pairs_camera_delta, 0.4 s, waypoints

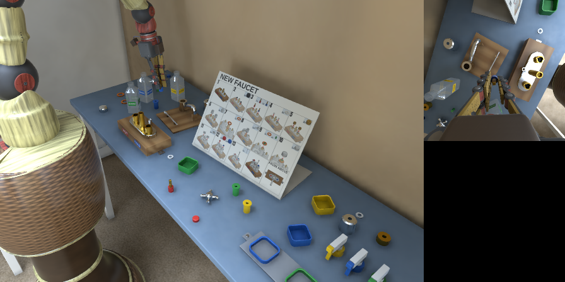R -208 -232 1393, 14 84 53, -47 53 -71, 16. Base. Camera 809, 0 -81 -59

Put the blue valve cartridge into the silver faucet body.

position x=-26 y=+93 z=-81 rotation rx=-0.3 ry=+15.6 rz=+11.2 grip=-6 | base forward=+0 left=+0 turn_left=+0.0
